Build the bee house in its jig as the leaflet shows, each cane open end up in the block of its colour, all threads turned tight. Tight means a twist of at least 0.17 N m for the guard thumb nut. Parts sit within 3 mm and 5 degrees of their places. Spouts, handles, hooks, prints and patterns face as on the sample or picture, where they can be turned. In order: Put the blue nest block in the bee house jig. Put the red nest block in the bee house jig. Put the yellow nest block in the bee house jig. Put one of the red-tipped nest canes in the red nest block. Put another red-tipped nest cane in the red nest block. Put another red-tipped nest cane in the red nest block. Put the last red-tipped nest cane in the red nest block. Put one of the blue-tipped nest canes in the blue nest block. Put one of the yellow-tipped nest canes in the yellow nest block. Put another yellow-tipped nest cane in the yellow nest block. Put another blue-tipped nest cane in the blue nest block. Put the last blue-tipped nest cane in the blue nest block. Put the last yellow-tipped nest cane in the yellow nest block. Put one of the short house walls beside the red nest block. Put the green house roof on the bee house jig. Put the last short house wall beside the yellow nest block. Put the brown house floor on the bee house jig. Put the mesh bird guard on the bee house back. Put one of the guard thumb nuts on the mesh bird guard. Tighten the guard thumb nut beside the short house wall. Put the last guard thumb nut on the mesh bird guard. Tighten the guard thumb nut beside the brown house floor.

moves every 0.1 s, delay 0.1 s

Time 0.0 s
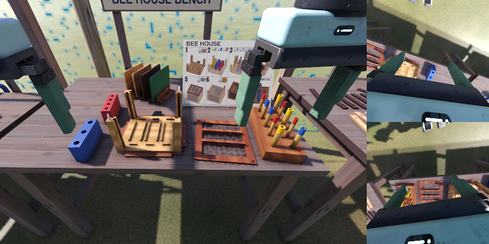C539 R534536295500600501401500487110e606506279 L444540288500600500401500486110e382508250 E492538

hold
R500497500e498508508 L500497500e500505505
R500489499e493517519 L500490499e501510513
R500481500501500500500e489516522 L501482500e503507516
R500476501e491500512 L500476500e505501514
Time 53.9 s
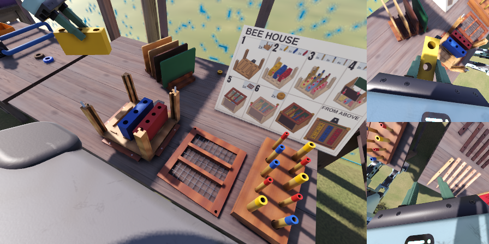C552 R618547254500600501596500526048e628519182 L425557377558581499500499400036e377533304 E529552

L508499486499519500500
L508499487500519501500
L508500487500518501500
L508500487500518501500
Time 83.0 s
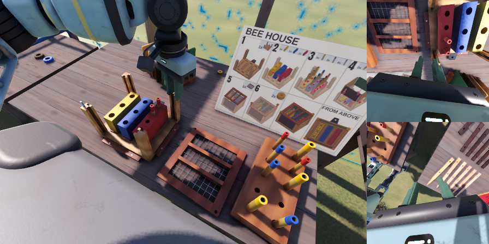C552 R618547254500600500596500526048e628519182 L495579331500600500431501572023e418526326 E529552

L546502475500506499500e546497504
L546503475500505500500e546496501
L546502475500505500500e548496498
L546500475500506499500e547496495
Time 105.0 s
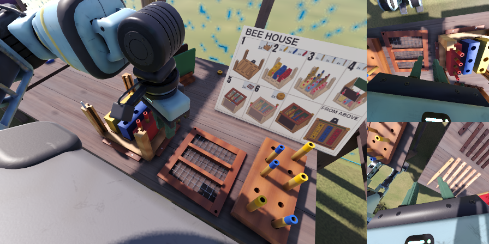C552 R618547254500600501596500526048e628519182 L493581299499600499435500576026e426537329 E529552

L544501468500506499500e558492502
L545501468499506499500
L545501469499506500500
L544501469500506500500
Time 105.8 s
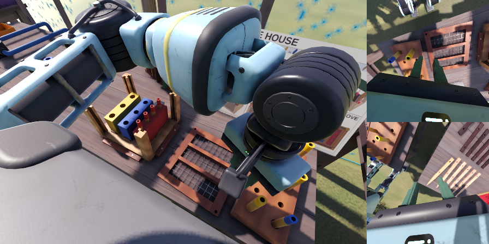C552 R618547254500600501596500526048e628519182 L531582272499600499450501586026e476534320 E529552

L541502471500507499500
L535504475500506499500
L527507481
L518510488
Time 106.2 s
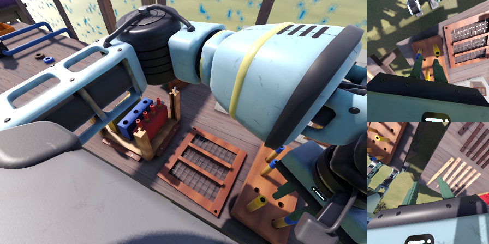C552 R618547254500600501596500526048e628519182 L548583260500600499457501590026e491534310 E529552

L508511494
L502510499
L500506501
hold
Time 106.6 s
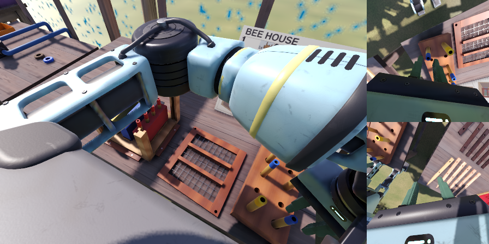C552 R618547254500600501596500526048e628519182 L551587258500600499457501590026e493536308 E529552

hold
hold
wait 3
L500507500500500501500
L500514500
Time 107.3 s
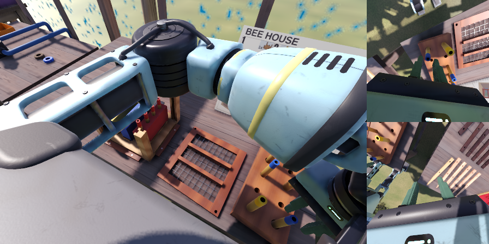C552 R618547254500600501596500526048e628519182 L551588258500600499457501590026e493537309 E529552

L500519500
L500519500
L500518500
L500515500e500505500
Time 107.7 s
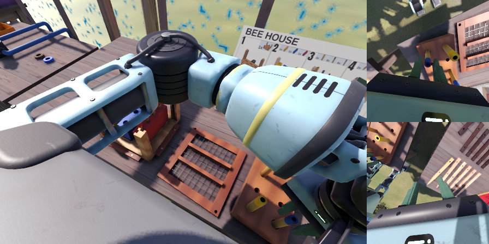C552 R618547254500600501596500526048e628519182 L551596258500600499457501590026e493541309 E529552

L500509500
hold
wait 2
L500500500500500500483
hold
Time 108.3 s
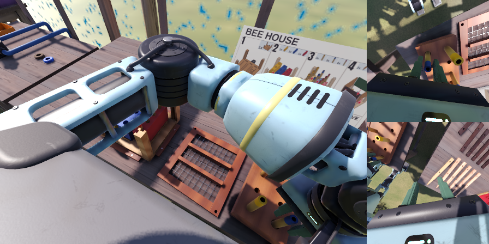C552 R618547254500600501596500526048e628519182 L551599258500600499457501590026e493542309 E529552

hold
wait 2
L500500500500500500494
L500499500
L500498500
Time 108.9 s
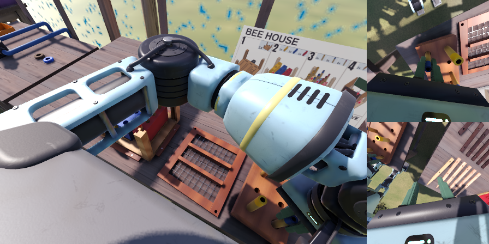C552 R618547254500600501596500526048e628519182 L551599258500600499457501590014e493542309 E529552

L500498500
L500497500
L500497500
hold
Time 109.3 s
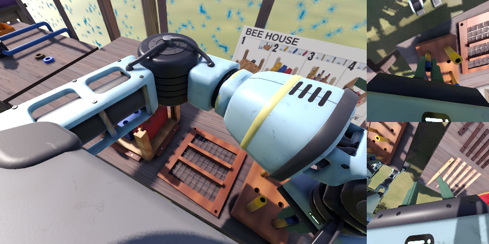C552 R618547254500600501596500526048e628519182 L551598258500600499457501590014e493541309 E529552

hold
L500486500
L500470500
L500457500
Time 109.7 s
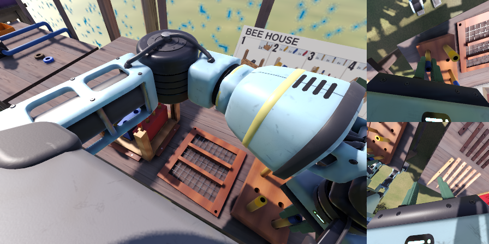C552 R618547254500600501596500526048e628519182 L551593258500600499457501590014e493540309 E529552

L499449501
L494448505e494471501
L487454511e488473506
L476469520500494500500e475483516
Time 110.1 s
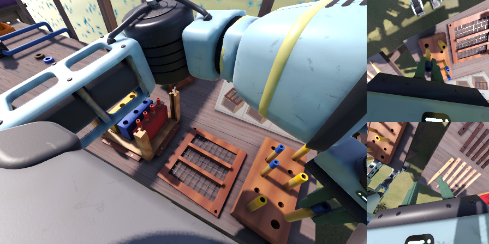C552 R618547254500600501596500526048e628519182 L549572260500600499457501590014e492529309 E529552

L467484528499489500500
L461494533499487501500
L459498535500487501500e453499526
L458500536501487501500e447489522
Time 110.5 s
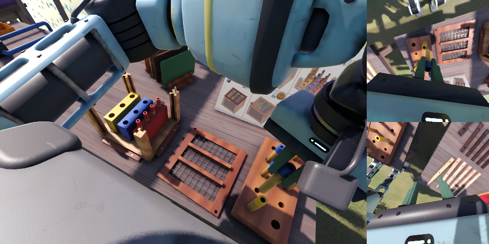C552 R618547254500600501596500526048e628519182 L533565274500600498442501581014e473525320 E529552

L458500535500488501500e446490518
L458500535500488500500e446498515
L459500536500488500500
L458501536500488501500
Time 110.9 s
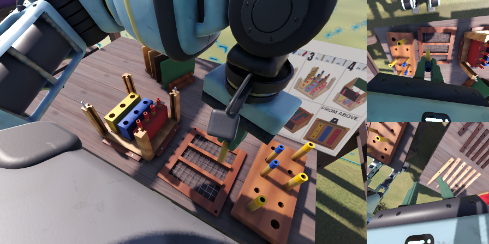C552 R618547254500600501596500526048e628519182 L517566288500600499429501571014e454523326 E529551

L458500536500489501500
L459500535500489500500
L459500535500488500500
L458500535500488500500e449506492
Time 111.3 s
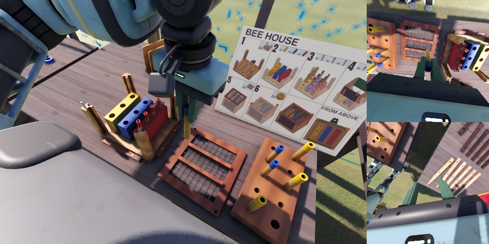C552 R618547254500600501596500526048e628519182 L496566305500600498417501555014e425528328 E529552

L458500535500488501500e449504489
L458500536500488501500
L458500535501488500500
L459502534501487500500
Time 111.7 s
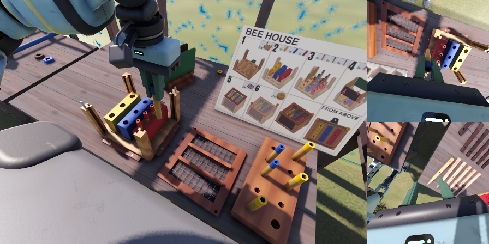C552 R618547254500600501596500526048e628519182 L478566320501600499408501539014e404531322 E529552

L461503533500486501500
L465507530500489501500
L470512526500493500500
L481519517
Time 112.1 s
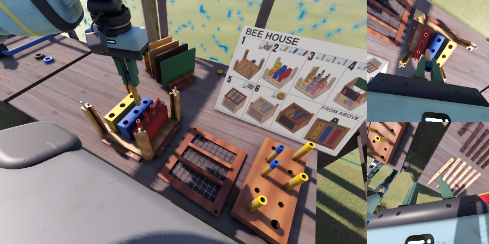C552 R618547254500600501596500526048e628519182 L464568332500600498403501525014e393534317 E529552

L492523507
L498521502e495503497
L500515500
L500507500
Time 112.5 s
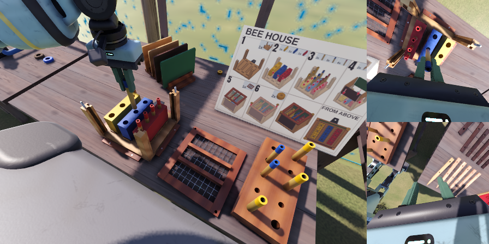C552 R618547254500600501596500526048e628519182 L460577335500600499403501523014e388537314 E529552

L500503500
hold
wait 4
L500501499501499500500
L499503499501499501500
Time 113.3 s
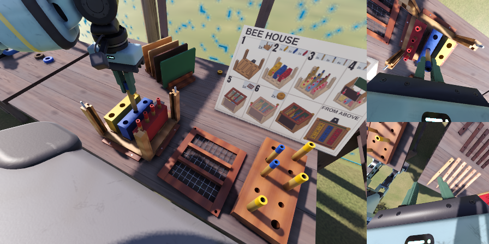C552 R618547254500600501596500526048e628519182 L460578335500600499403501523014e388537314 E529552

L499505500
L500505500
L500506500
L500507500
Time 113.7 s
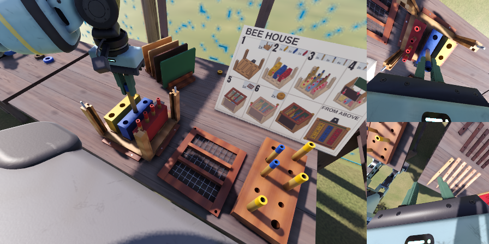C552 R618547254500600501596500526048e628519182 L460580335500600499403500522014e388537314 E529552

L500510500
L500515500
L500521500
L500525500
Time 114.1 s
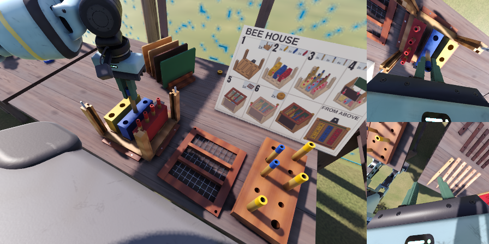C552 R618547254500600501596500526048e628519182 L460586335500600499403500523014e387540314 E529552

L500526500
L500523500
L500515500
L500508500
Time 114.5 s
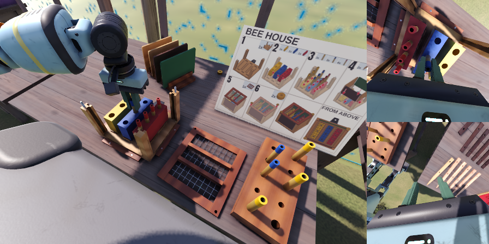C552 R618547254500600501596500526048e628519182 L460595335500600499403500523014e387542313 E529552

L500505500
hold
L500501501
hold
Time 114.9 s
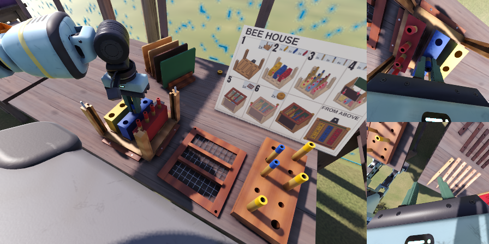C552 R618547254500600501596500526048e628519182 L460598335500600499403500523014e387543313 E529552

L500500500
hold
L500500500500500500515
hold
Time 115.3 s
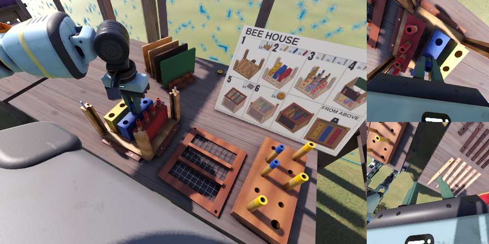C552 R618547254500600501596500526048e628519182 L460598335500600499403500523016e387543313 E529552

hold
hold
L500498500
L499486500
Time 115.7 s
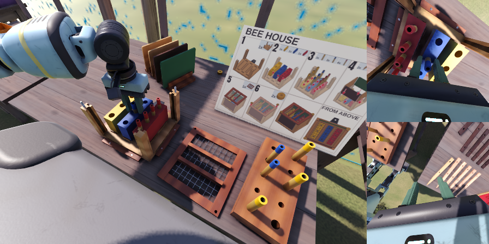C552 R618547254500600501596500526048e628519182 L460598335500600499403500523029e387543313 E529552

L501471498
L510462491e507485505
L518462485500501500500
L520474483500507500500
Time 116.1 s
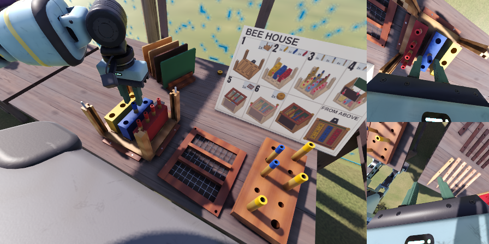C552 R618547254500600501596500526048e628519182 L464584332500600500403500523029e390539316 E529551

L519489484500514500500
L519496484500517500500
L520498482500518500500
L525499479499519500500
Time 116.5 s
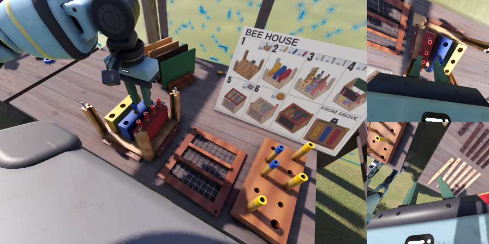C552 R618548254500600501596500526048e628520182 L471581326500600500409500542029e395538319 E529552

L529500476499519500500
L530501474500519500500
L530501473500519499500e532497512
L531501473500519499500e536495511
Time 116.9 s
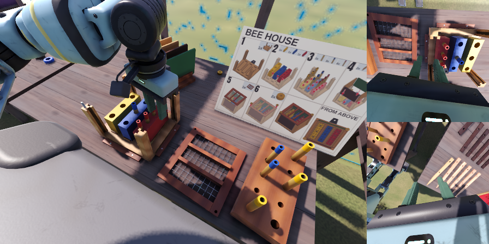C552 R618547254500600501596500526048e628519182 L485581313500600500428500569029e410537325 E529551

L531501474500519500500e539495510
L532501473500519500500
L531501473500519500500
L531501473499519500500
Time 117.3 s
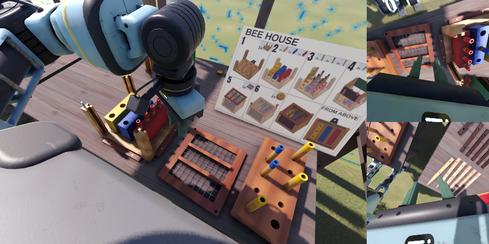C552 R618547254500600501596500526048e628519182 L497581303500600500447500585029e423535329 E529552

L531501473499519499500
L531501473500518499500
L531501473500519500500
L531501473500519500500e542496495
